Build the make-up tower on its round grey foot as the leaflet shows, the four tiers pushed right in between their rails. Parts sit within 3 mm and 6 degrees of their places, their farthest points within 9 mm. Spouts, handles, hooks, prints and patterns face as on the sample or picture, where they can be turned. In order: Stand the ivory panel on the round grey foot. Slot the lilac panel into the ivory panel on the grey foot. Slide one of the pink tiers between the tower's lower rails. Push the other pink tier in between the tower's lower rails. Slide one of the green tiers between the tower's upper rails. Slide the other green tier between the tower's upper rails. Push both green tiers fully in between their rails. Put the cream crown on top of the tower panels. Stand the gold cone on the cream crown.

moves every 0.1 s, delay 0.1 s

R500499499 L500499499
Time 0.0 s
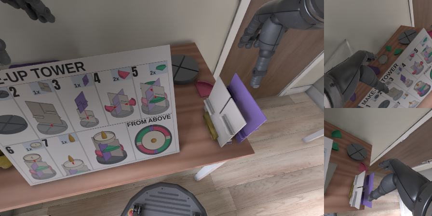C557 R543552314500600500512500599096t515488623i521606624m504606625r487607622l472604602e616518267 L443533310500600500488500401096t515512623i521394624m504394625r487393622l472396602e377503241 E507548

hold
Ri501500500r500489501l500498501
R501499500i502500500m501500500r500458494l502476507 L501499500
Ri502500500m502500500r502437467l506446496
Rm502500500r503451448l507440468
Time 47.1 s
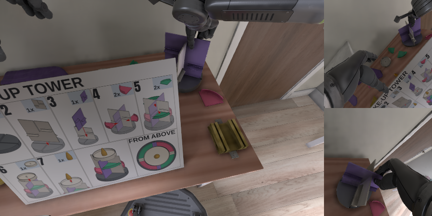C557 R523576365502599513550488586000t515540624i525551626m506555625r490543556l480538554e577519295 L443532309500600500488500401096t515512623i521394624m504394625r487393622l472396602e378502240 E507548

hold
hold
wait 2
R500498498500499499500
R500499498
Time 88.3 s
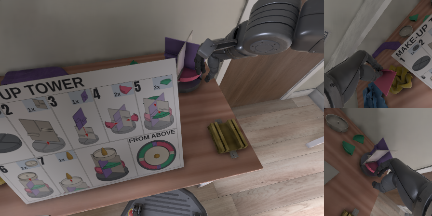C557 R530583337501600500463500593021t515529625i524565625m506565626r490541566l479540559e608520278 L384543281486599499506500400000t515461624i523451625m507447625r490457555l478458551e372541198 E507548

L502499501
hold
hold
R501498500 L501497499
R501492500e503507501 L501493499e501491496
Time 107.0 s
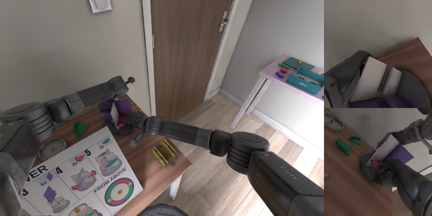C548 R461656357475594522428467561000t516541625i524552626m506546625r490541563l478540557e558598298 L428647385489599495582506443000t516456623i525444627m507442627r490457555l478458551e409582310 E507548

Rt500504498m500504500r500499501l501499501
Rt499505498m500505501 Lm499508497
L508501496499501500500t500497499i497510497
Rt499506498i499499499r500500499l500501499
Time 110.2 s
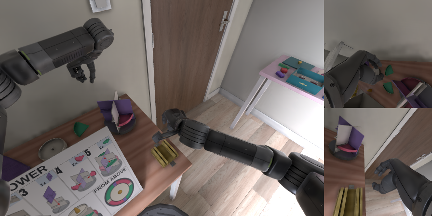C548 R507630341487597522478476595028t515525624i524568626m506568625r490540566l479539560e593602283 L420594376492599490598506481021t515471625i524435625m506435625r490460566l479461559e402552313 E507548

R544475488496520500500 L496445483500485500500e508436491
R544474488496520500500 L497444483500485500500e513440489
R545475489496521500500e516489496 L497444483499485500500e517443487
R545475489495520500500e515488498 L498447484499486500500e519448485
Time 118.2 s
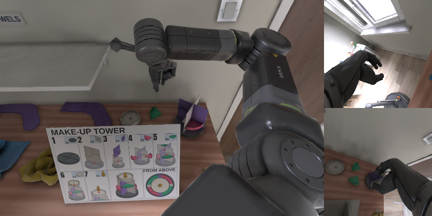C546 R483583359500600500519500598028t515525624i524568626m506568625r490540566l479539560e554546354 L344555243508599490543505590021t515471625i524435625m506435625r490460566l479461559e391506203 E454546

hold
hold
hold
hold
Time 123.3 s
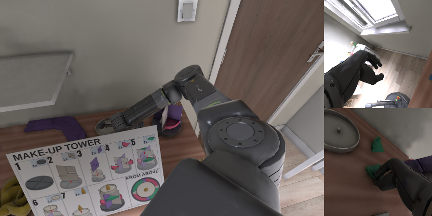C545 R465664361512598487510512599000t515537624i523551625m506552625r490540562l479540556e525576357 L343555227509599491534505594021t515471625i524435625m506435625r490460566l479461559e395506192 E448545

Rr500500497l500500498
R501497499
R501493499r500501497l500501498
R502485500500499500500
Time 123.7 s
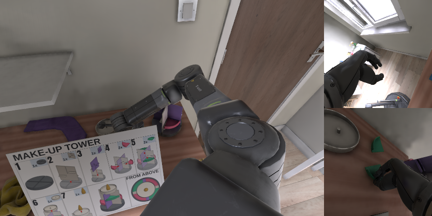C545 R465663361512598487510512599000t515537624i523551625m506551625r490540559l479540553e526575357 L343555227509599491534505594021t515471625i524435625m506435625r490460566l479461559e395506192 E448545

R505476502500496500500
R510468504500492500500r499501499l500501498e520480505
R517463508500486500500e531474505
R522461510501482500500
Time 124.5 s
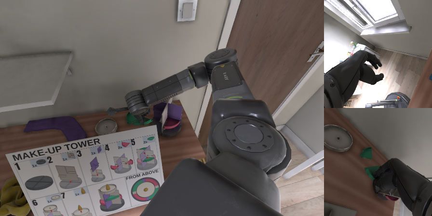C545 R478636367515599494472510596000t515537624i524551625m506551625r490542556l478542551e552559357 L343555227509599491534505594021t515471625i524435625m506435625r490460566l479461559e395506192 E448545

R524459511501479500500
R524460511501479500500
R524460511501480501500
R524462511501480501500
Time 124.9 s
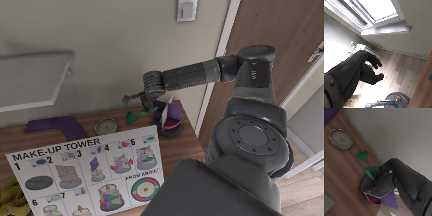C545 R487621372515599499446509584000t515537624i524551625m506551625r490542556l478542551e571555349 L343555228509599491534505594021t515471625i524435625m506435625r490460566l479461559e395506192 E448545

R525463511501480501500
R527465512501479500500
R529468513501479500500
R530473514501479501500e527503476
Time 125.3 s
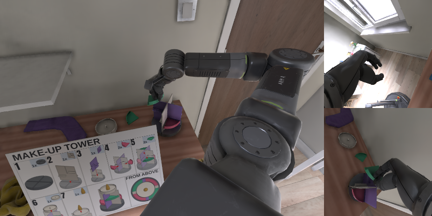C545 R498607378514599505425507566000t515537624i524551625m506551625r490542556l478542551e585553339 L343555228509599491534505594021t515471625i524435625m506435625r490460566l479461559e394506193 E448545

R532478516500479501500e523505476
R534483517500479501500e519506479
R536488518501479501500
R538494519501479501500
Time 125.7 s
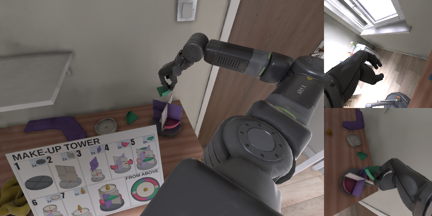C545 R511600385510599508410506543000t515537624i524551625m506551625r490542556l478542551e593555330 L343555228509599491534505594021t515471625i524435625m506435625r490460566l479461559e394506193 E448545

R539499519501479501500
R536505517500479500500
R532511515500479500500
R526518513500479501500
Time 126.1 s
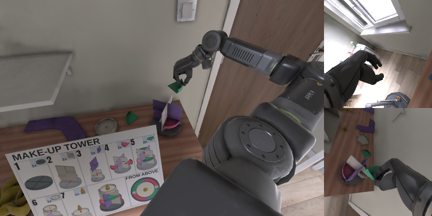C545 R525602392506599511401504516000t515537624i524551625m506551625r490542556l478542551e595556327 L343555228509599491534505594021t515471625i524435625m506435625r490460566l479461559e394506193 E448545

R521524511501479501500
R517531508501479501500
R512537506500480500500e489505512
R508541504500480500500
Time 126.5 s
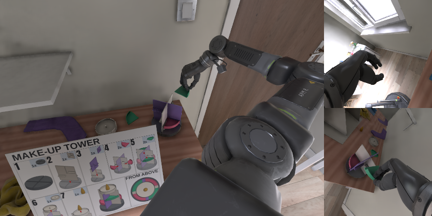C545 R532614396501599512401502488000t515537624i524551625m506551625r490542556l478542551e593557330 L343555227509599491534505594021t515471625i524435625m506435625r490460566l479461559e394506192 E448545

R505543502500480501500
R501539500500483501500
R496533497500487500500
R492523496501491500500
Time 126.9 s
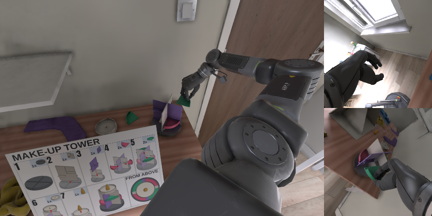C545 R533630396497599511406501466000t515537624i524551625m506551625r490542556l478542551e586557337 L343555227509599491534505594021t515471625i524435625m506435625r490460566l479461559e394507192 E448545

R491514495
R493506496500498500500
hold
hold
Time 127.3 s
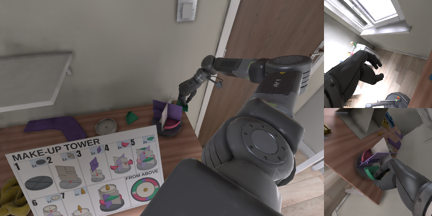C545 R530634395497599511408502461000t515537624i524551625m506551625r490542556l478542551e584557339 L343555227509599491534505594021t515471625i524435625m506435625r490460566l479461559e394507192 E448545

hold
hold
hold
R498498499
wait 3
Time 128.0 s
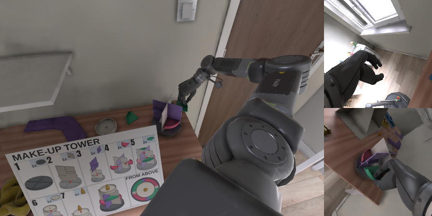C545 R530634395497599511408501461000t515537624i524551625m506551625r490542556l478542551e584557339 L343555227509599491534505594021t515471625i524435625m506435625r490460566l479461559e394507192 E448545

R498499498500499502500m500495497r500501500
R497499497499498503500t501511496i498494497
R494499496497497505500m500496498
R491499496496497506500t501510497
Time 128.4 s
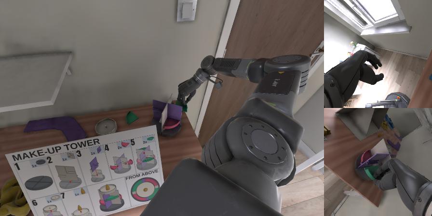C545 R529634395494599510408499460000t515537624i523551625m506552625r490543556l478542551e584557340 L343555227509599491534505594021t515471625i524435625m506435625r490460566l479461559e394507192 E448545

R489500495497497505500t501509497i499494498
R490502494
R490502494
R491502494i498495498
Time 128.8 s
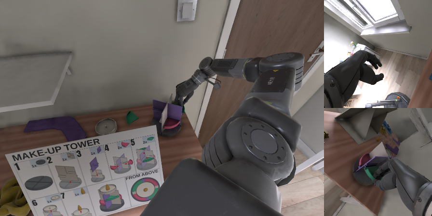C545 R525635393488599506410492457000t515537624i524551625m506552625r490543556l478542551e581556342 L343555227509599491534505594021t515471625i524435625m506435625r490460566l479461559e394507192 E448545

R491502495
R492502495
R492502495
R492503495499500500500t501510497i500496498m500498499
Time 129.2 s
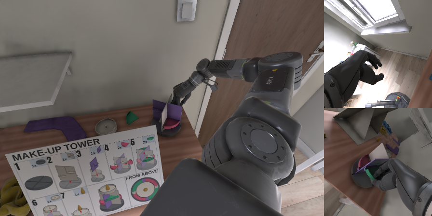C545 R522636392489599506410492457000t515536624i523550625m506551625r490543556l478542551e581556342 L343555227509599491534505594021t515471625i524435625m506435625r490460566l479461559e394507192 E448545

R492503496
R494503496
R496502497i499498500m500499500
hold
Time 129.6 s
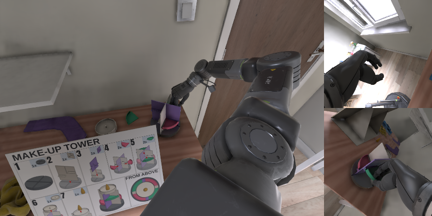C545 R520637391488599506410492458000t515535624i524549624m506550625r490543556l478542551e580556343 L343555227509599491534505594021t515471625i524435625m506435625r490460566l479461559e394507193 E448545

Rt502511497
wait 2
R500501499t501505499i500499500m500499500
R501500499t500499500i500499500m500499500
R501499499i500501500m500501500
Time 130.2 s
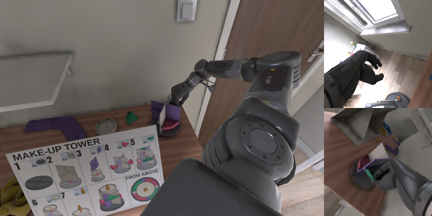C545 R520636391488599505410492457001t515535624i523550626m506551626r490543556l478542551e580556343 L343555228509599491534505594021t515471625i524435625m506435625r490460566l479461559e394507193 E448545

R501498499t500498500m500502500
Rt500498500i500503500m500503500
Rt500497500m500503500
Rt500492500i501512499m500511500r500498503l500499503
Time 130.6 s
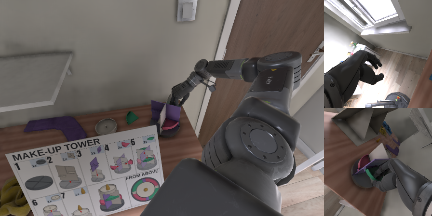C545 R520636390489599505410492457006t514532624i523553625m506554625r490543556l478542551e581556342 L343555227509599491534505594021t515471625i524435625m506435625r490460566l479461559e394506192 E448545

R500498499t500494500i501515499m500511500r500499503
Rt501498500i500511500r500498506l501498506
Rt501502500i500503501r500500504l500499504
R500496499t500499500i500503501m500504500r500500502l500500502
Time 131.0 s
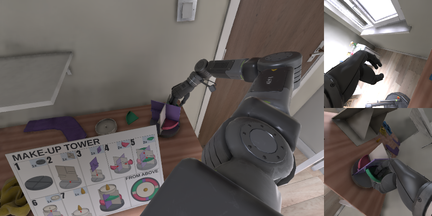C545 R520636390489599505410492457023t515527624i524566625m506564625r490541561l478540556e581556342 L343555227509599491534505594021t515471625i524435625m506435625r490460566l479461559e394506192 E448545

R500492499t500498500i500502500r500500502l500500502
R505485502
R514477506r500500502
R513467508500502500500r500500502l501500501
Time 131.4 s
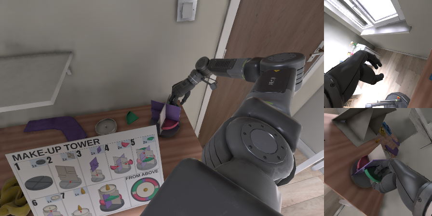C545 R522631392488599505410492457027t515526624i524568625m506568625r490541564l478539558e583556341 L343555227509599491534505594021t515471625i524435625m506435625r490460566l479461559e394507192 E448545

R501459506500504499500l501500501
R482460503499506498500r500499501
R464470501499507498500r500499501l500500501
R451483501499507498500
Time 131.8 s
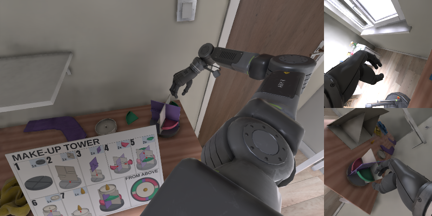C545 R517617394490599505407493464027t515526624i524568625m506568625r490540566l479539559e583556340 L343555227509599491534505594021t515471625i524435625m506435625r490460566l479461559e394507192 E448545

R444492501499507498500
R442499501499507498500
R443506501499507498500
R446513501499508499500
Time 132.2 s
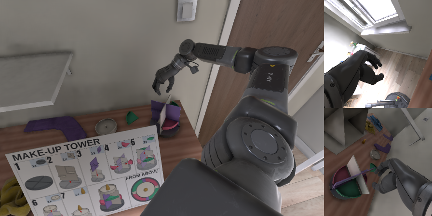C545 R498616394494600505404495472027t515526624i524568625m506568625r490540566l479539560e576554346 L343555227509599491534505594021t515471625i524435625m506435625r490460566l479461559e394507192 E448545

R448520501499508499500
R450526500499508499500
R452532500499507499500
R455536500499508499500e457505515
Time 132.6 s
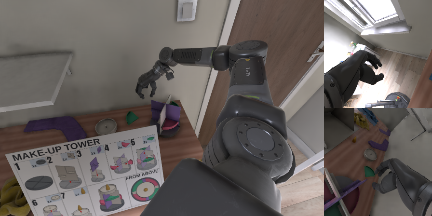C545 R478625395496600503402497482027t515526624i524568625m506568625r490540566l479539560e562553354 L343555227509599491534505594021t515471625i524435625m506435625r490460566l479461559e394506192 E448545

R456539501499508499500e453507513
R458539501500507499500
R457541500500507498500
R460541500499507499500
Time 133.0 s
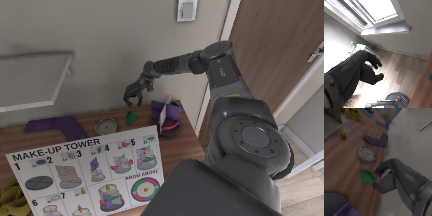C545 R459643395499600501400499493027t515526624i524568625m506568625r490540566l479539560e539559359 L343555227509599491534505594021t515471625i524435625m506435625r490460566l479461559e395506192 E448545

R464539500499507499500
R474533500
R486522499501503500500
R496512500
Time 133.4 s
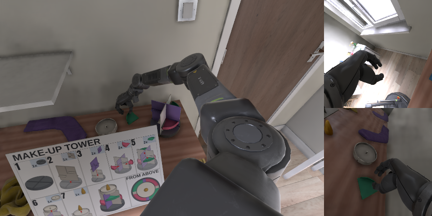C545 R448656395500600499400500500027t515526624i524568625m506568625r490540566l479539560e525568358 L344555227509599491534505594021t515471625i524435625m506435625r490460566l479461559e395506192 E448545

hold
R501500499500500500500
hold
hold
R500505499t500503500i500497500m500497500
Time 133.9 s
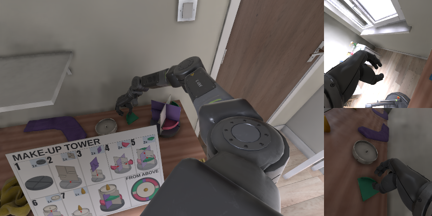C545 R447657395500600500400500501027t515526624i524568625m506568625r490540566l479539560e524569358 L343555227509599491534505594021t515471625i524435625m506435625r490460566l479461559e395506192 E448545

R500511499t500505500i500495500m500495500
R501515499t500505500i500495500m500495500
R501513500t500505500i500495500m500495500
R501508499t500504500i500495500m500495500e499512497
